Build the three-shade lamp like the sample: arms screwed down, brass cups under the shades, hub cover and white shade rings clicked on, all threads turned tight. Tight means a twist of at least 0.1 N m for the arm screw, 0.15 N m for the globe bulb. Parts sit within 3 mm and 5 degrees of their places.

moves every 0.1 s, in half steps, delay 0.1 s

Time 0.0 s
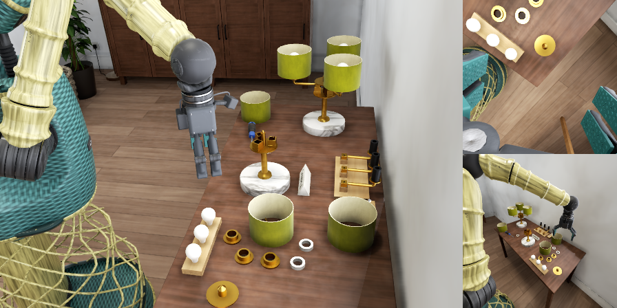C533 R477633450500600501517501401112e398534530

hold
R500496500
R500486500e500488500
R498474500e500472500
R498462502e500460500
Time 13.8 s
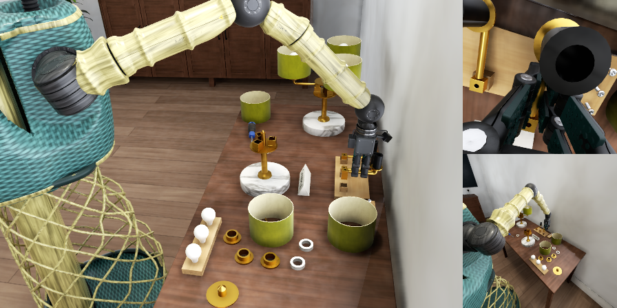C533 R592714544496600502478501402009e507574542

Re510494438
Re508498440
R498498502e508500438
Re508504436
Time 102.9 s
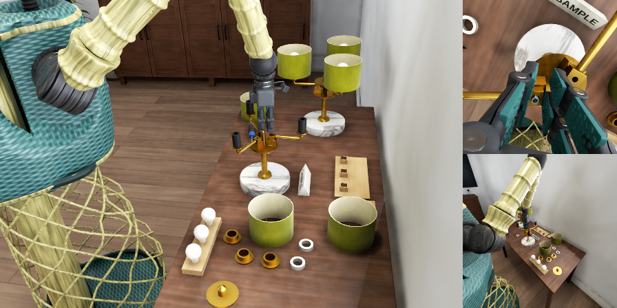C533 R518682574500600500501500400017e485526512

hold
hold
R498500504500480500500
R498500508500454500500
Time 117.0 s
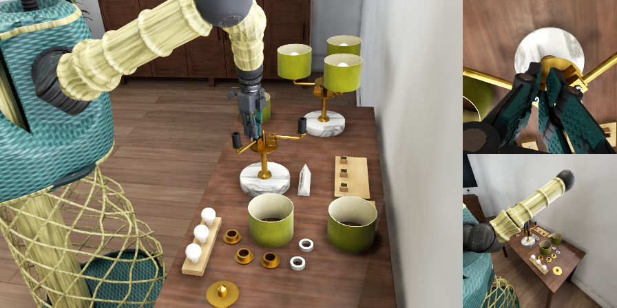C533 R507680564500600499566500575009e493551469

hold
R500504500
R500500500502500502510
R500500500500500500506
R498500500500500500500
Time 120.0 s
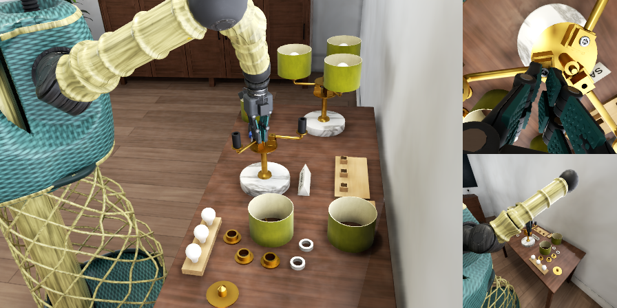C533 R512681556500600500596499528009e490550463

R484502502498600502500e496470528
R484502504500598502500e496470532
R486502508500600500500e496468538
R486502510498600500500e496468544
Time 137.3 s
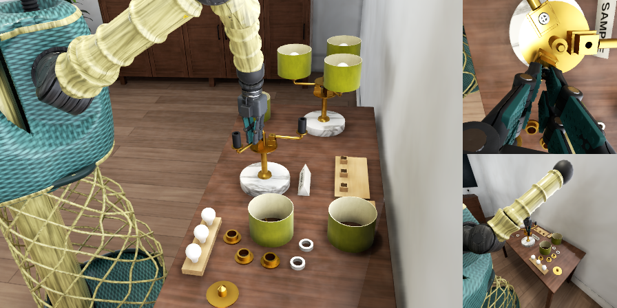C533 R507682557501600500579499439009e488540473

R494502516500606500500e492464558
R496502516498604500500e492466564
R500502518498606500500e490462572
R504502518500610500500e484458580
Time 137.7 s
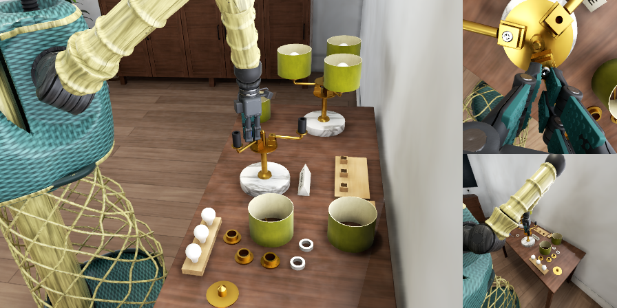C533 R505682560500600500514500401009e487532486

R506502516500612500500e482460584
R510502514500610500500e480462584
R510502510498596498500e482470576
R510502506498572498500e486480558
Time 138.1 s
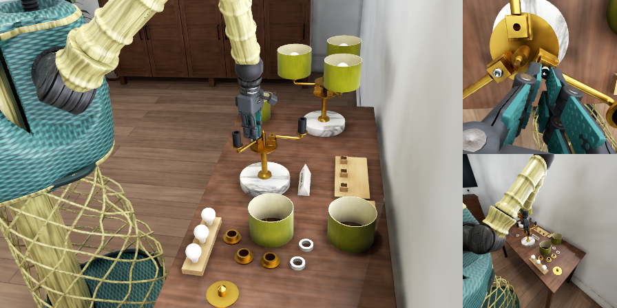C533 R506682564500600500437500422009e483524502

R506500502500544500500e490486536
R504500500500520500500
hold
hold
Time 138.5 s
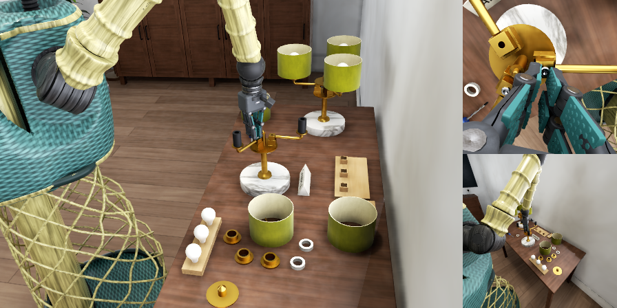C533 R508682565500600500414500449009e481520511

R500500498500500500510
R500500498500500500506
hold
hold
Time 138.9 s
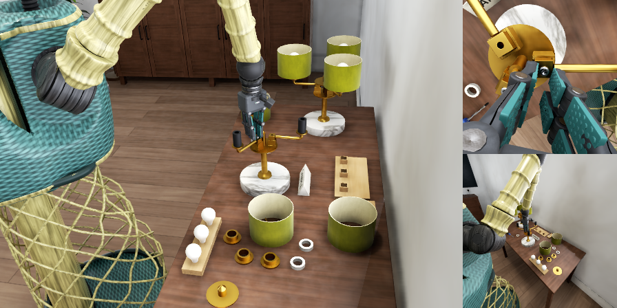C533 R507682565500600500413500450018e481520511

R500502500500496500500
R498502498500480500500e506508484
R494502496500458500500
R492502492500428500500e516524444
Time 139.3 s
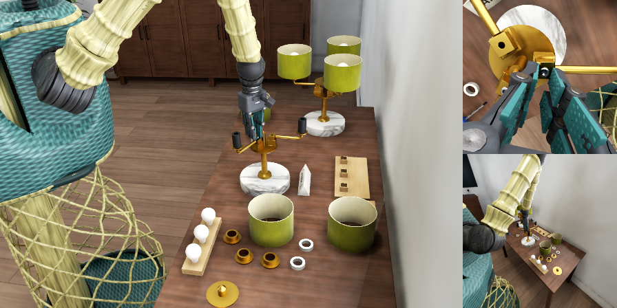C533 R508682565500600500416500445015e481521509

R490502490500402502500e522536422
R490502486500390502500e524542414
R492502482500388502500e522544416
R496502484500392502500e518546420
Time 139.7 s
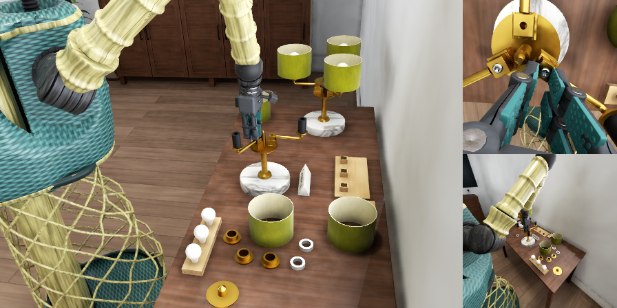C533 R506681562501600500467500406016e484526495

R500502484500394502500e516546426
R504502484500394502500e514544434
R506502486500396502500e512544442
R508502488500398500500e508542448
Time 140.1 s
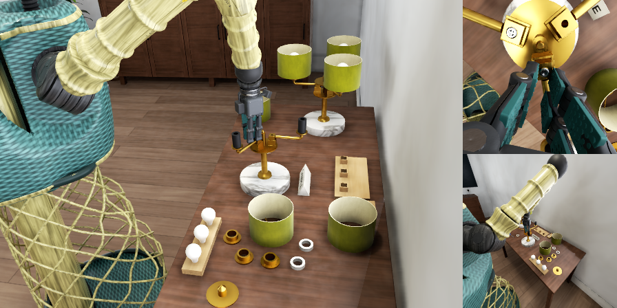C533 R506681559500600500545500411016e488535479

R510502490500398500500e508538456
R512502494498400502500e510536464
R514502496498400500500e508532472
R516504500500400500500e508532476
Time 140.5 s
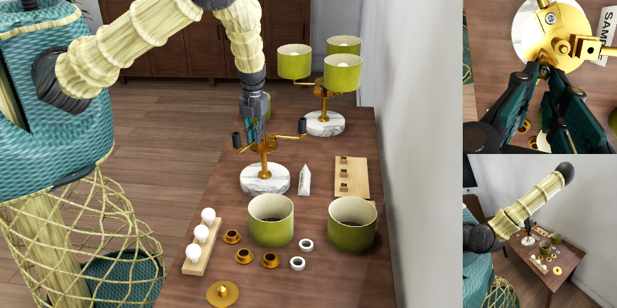C533 R509681556500600500594500466016e489544469

R516502504500400500500e510532480
R514504506500400502500e510530486
R512504508500400502500e512540478
R510502510500404500500e512542480
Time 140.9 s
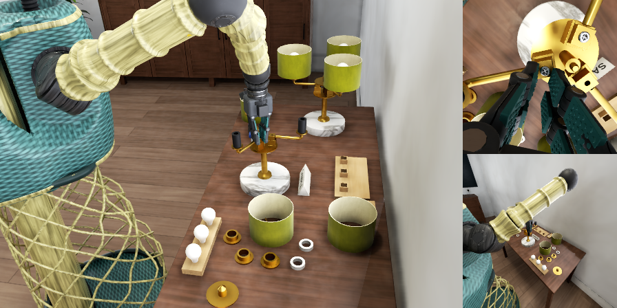C533 R512681556500600500592500539016e491550464

R508504510500422500500e510526490
R504504508500444500484e506514500
R500502506500470500500
hold
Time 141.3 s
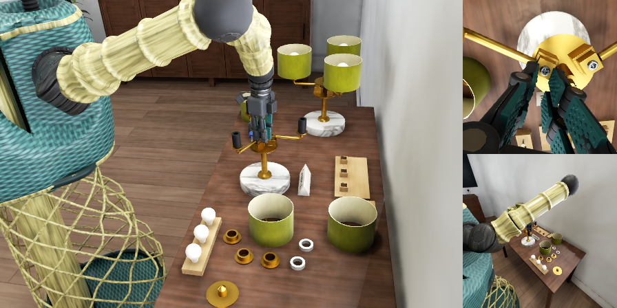C533 R514681558500600500556500583012e492556461

hold
R498502500500504500500
R496502498500520500500
R494502496500542500500
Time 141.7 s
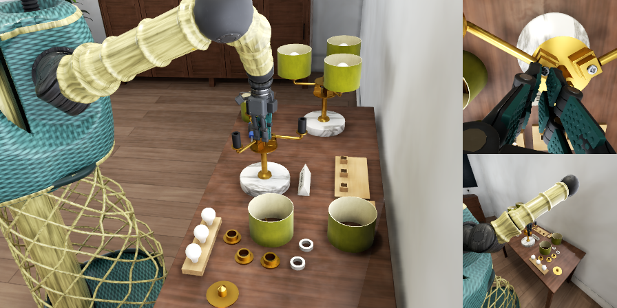C533 R514681558500600500553500585009e492556461

R490502492498570500500e490452532
R486502492498592500500e488442540
R484502494498602500500e490454532
R482502496498604500500e492464528
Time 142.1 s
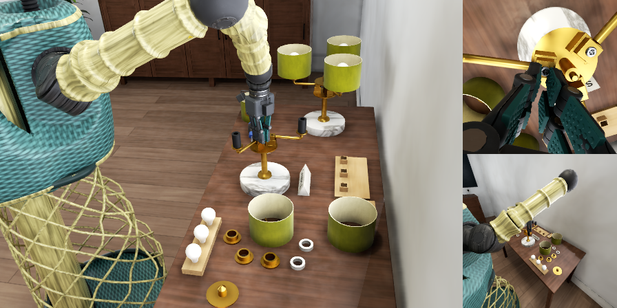C533 R513681557500600500585499552009e490549465

R484502498500602502500e492466530
R484502502500602502500e492466536
R484502506498604502500e494464542
R486502510498606502500e494464548
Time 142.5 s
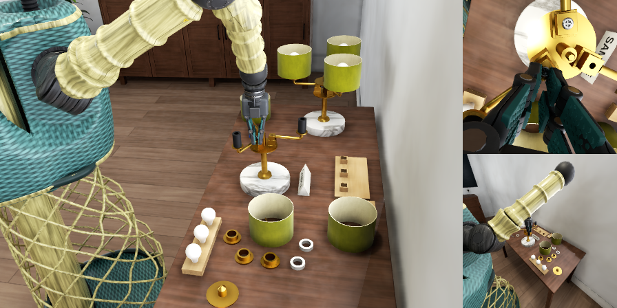C533 R509682556501600500598499480009e488541471

R488502512500606502500e492462554
R490502514500606502500e490462560
R492502516498608500500e490460568
R496502518498610500500
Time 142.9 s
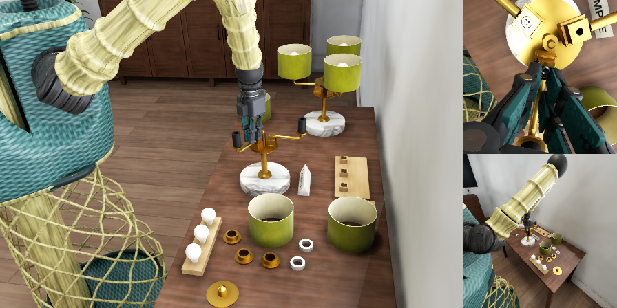C533 R506682558500600500556500417009e486533483

R500502518500612500500
R504500518500612500500e482460586
R506500516500612500500e480464584
R510500514500612498500e476466588
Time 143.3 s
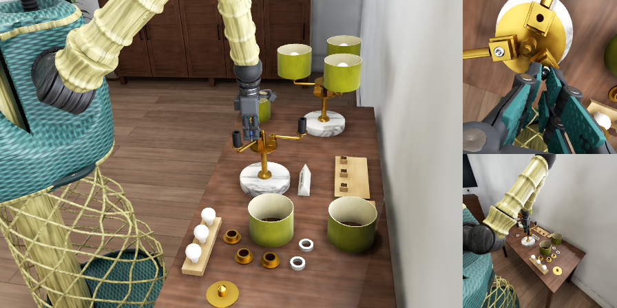C533 R505682562500600500478500402009e483524499

R512500512498602498500e476472584
R510500508498578498500e482480566
R508500504500552498500
R504500500500524500500
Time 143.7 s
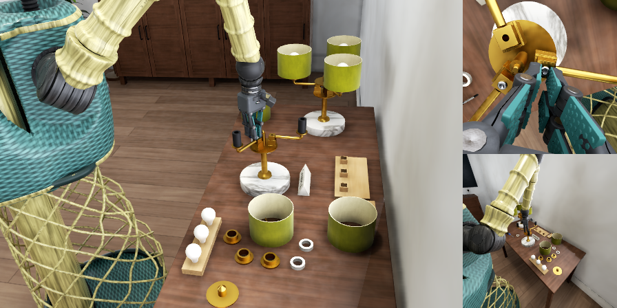C533 R507682565500600500420500440010e479519515

R502500498498508500500
hold
hold
R502500498500500500510
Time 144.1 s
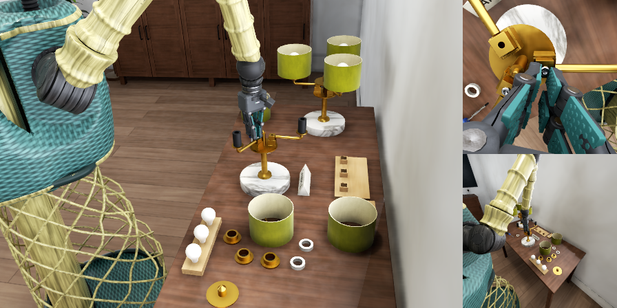C533 R507682565500600500414500450010e478518518

R502500498500500500506
hold
hold
R498502500500492500500
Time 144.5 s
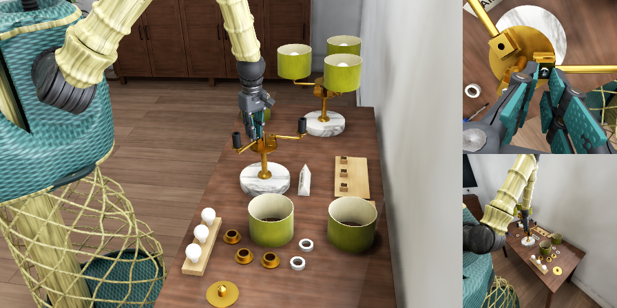C533 R508682565500600500414500450015e478518517

R496502498500474500500
R492502496500450500500
R490502492500420502500e520522438
R488502488500398502500e526534412
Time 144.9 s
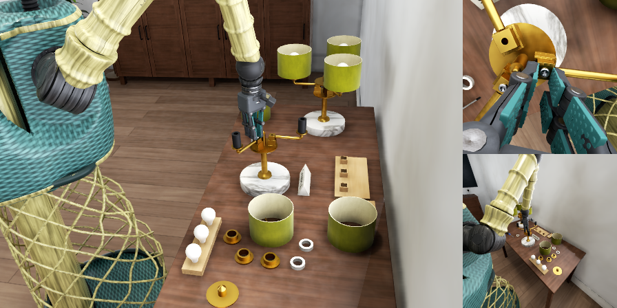C533 R507682564501600500425500434016e479518515

R492502484500390502500e526540404
R494502482500390502500e526544406
R498502484500390502500e524546410
R502502484500390502500e520548416
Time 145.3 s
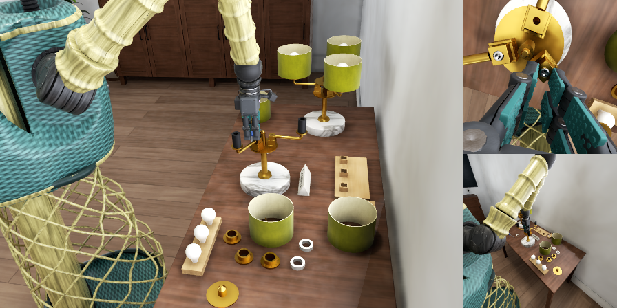C533 R506681561500600500493500400016e484526496

R504502484500392502500e516548424
R506502486500394500500e514546434
R510502490500398500500e514544444
R512502492498400502500e512542452
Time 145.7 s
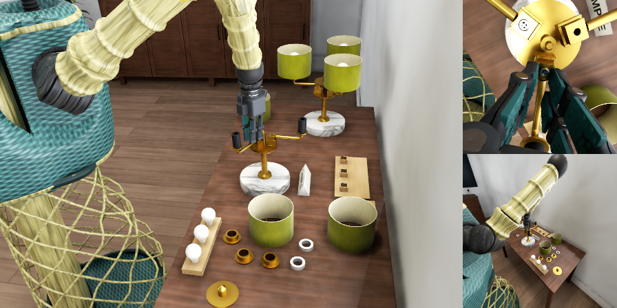C533 R507681558501600500567500426016e487535479

R514502494498400502500e510540460
R514502498500400500500e510536466
R514502500500400500500e510534472
R514504504500400502500e512536478
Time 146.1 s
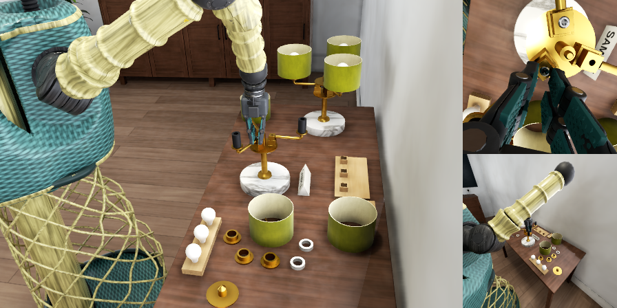C533 R510681556501600500600499492016e489543469

R514504506500398502500e510532482
R514504510500396500500e510526486
R510504510500408500500e510524492
R504504510500432500500e508518498
